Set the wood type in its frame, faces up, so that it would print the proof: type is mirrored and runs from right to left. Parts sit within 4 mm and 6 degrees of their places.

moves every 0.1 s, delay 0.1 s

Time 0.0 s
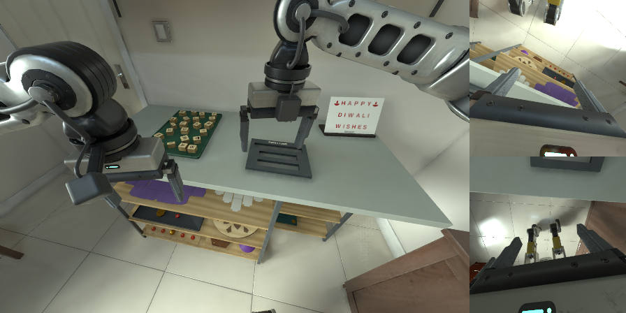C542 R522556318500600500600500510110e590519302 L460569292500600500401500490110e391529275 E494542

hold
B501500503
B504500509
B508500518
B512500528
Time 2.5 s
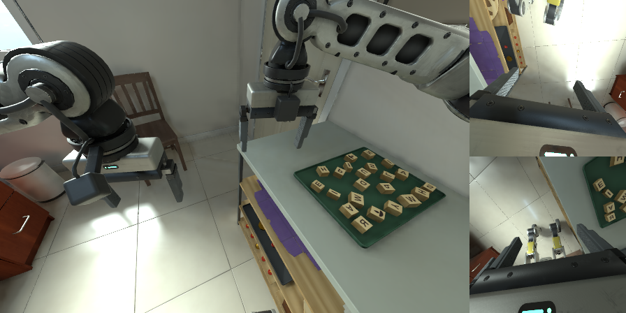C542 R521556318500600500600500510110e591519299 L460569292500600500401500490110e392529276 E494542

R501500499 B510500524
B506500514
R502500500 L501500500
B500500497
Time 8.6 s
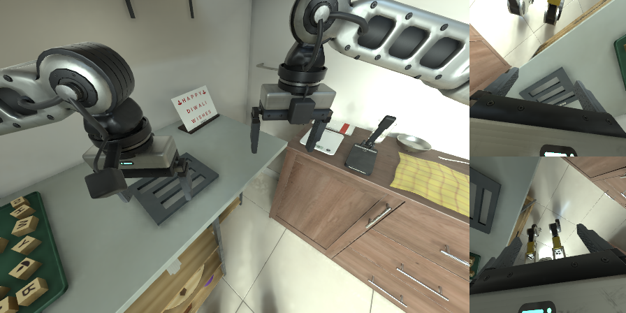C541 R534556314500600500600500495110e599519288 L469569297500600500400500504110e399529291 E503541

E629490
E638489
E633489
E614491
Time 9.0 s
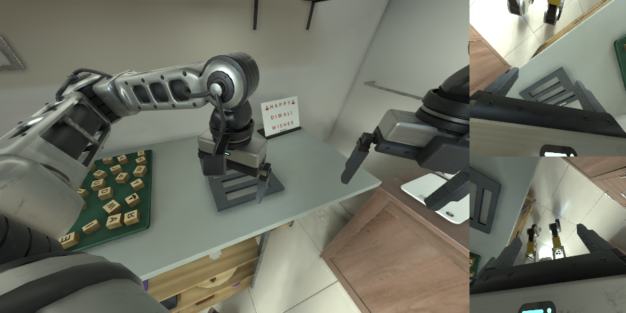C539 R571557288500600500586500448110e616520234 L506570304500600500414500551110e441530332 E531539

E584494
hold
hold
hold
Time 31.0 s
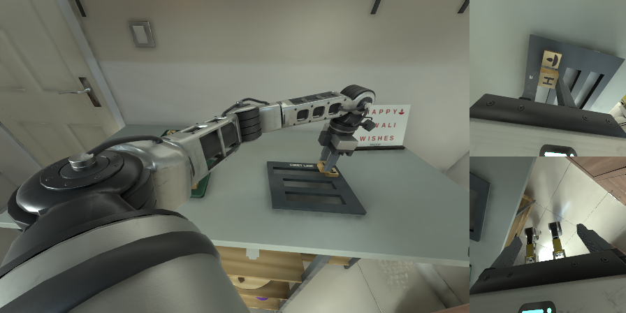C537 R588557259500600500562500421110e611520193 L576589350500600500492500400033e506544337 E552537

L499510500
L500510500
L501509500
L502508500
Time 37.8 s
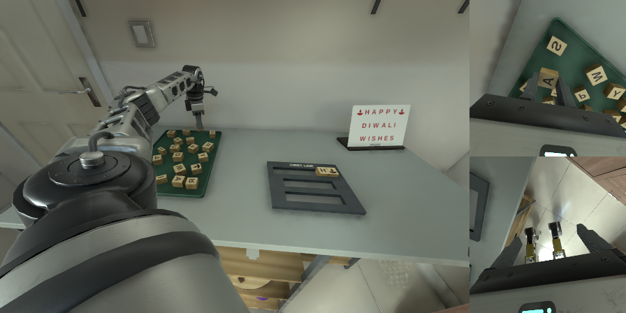C537 R588557259500600500562500421110e611520193 L464584413497600509529510405033e440538341 E552537

L548501471499505499500
L551501470500505499500
L550500470500505500500e505499503
L550500470499506500500
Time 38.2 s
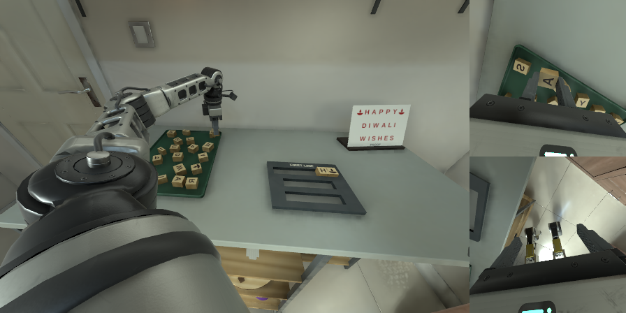C537 R588557259500600500562500421110e611520193 L483585402498600509523509403033e439539341 E552537

L551500470499506499500
L550500470500505499500
L550500470500505500500
L550500470500505500500
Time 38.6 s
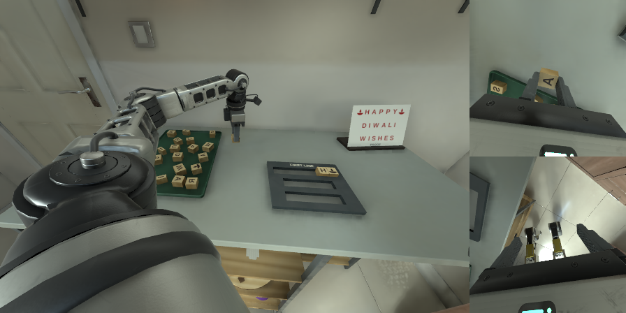C537 R588557259500600500562500421110e611520193 L505585389499600509515509402033e445540343 E552537

L550500470500505500500
L550500470499505500500
L550500470499505500500
L550500471500505499500
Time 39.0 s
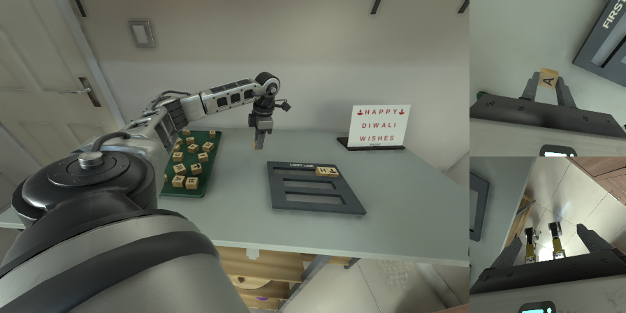C537 R588557259500600500562500421110e611520193 L527585375499600508507508401033e458542346 E552537

L550500471500505499500
L550500470500505500500
L549500470500505500500
L548502471500505500500
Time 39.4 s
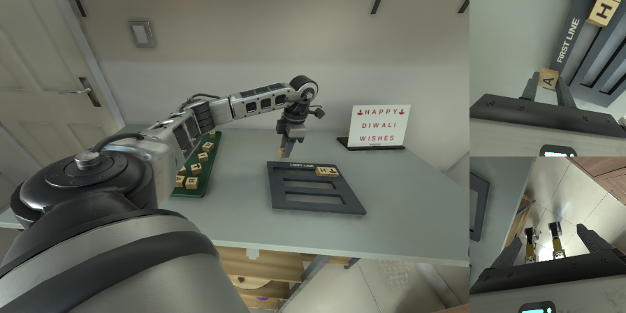C537 R588557259500600500562500421110e611520193 L549585362500600508500508400033e476544347 E552537

L545504473500505499500
L537506478500504499500
L526506484500503500500
L514506491
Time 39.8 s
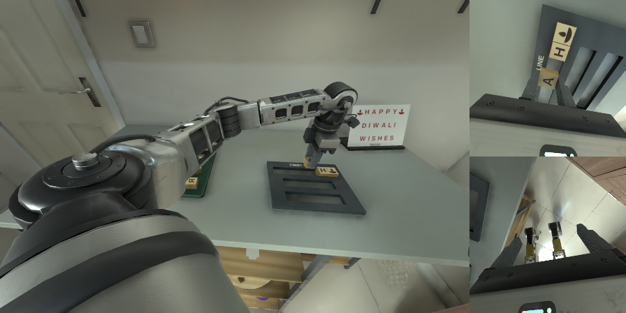C537 R588557259500600500562500421110e611520193 L566587352500600508493508401033e494545343 E552537

L505505497
L501503500
hold
hold
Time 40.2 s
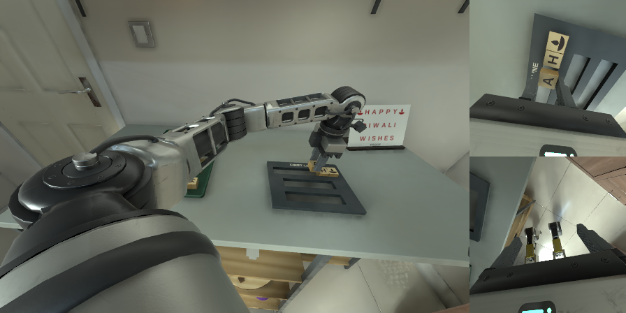C537 R588557259500600500562500421110e611520193 L569588350500600508492508401033e498545341 E552537

hold
L501501500
L501503500
L501507500
L500509500
L500510500
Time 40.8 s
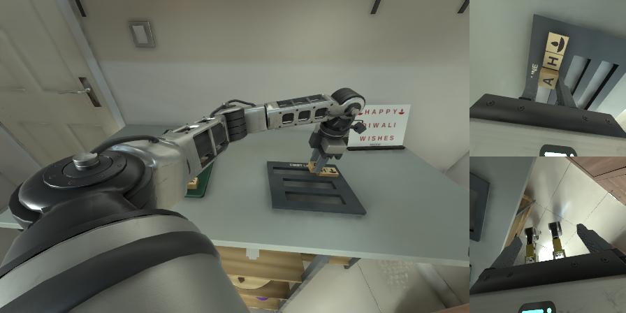C537 R588557259500600500562500421110e611520193 L569590350500600508492508401033e498546341 E552537

L500509500
L501508500
L502506500
L502504499
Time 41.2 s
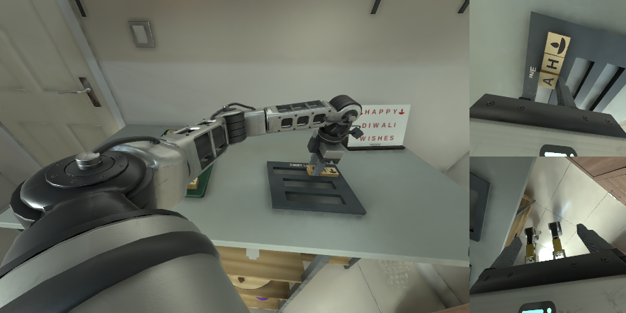C537 R588557259500600500562500421110e611520193 L569594350500600508492508401033e498548341 E552537

L501503499
hold
hold
L501501500501500500511
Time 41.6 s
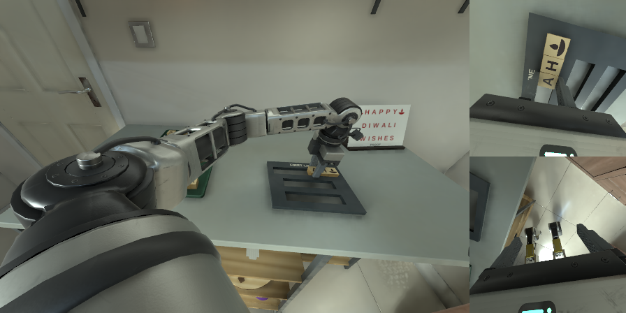C537 R588557259500600500562500421110e611520193 L570595350500600508492508401033e498548341 E552537

hold
hold
hold
L500500499
L500498499
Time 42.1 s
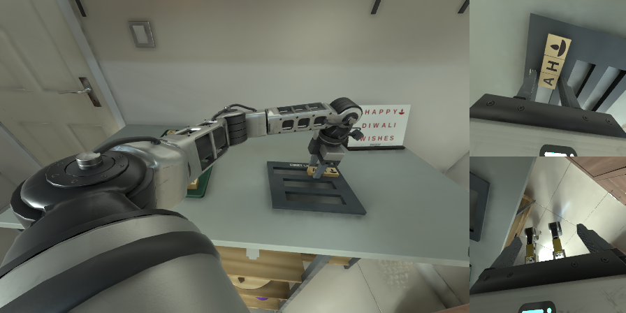C537 R588557259500600500562500421110e611520193 L570595350500600509493509401044e498548341 E552537

L499490500
L498478501500499500500
L492477503499494499500
L482484506499487499500
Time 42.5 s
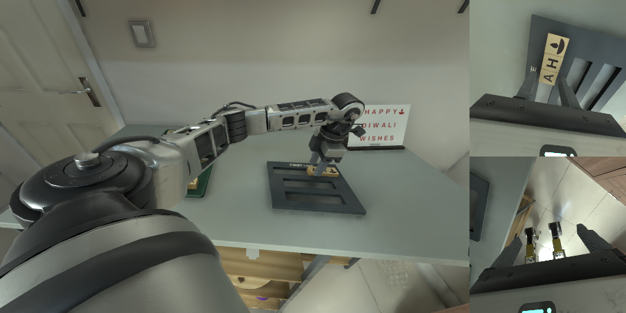C537 R588557259500600500562500421110e611520193 L570590350500600509493509401044e498546341 E552537

L468493511499478498500
L455498515499469498500
L446500518498463497500
L443500519498460497500
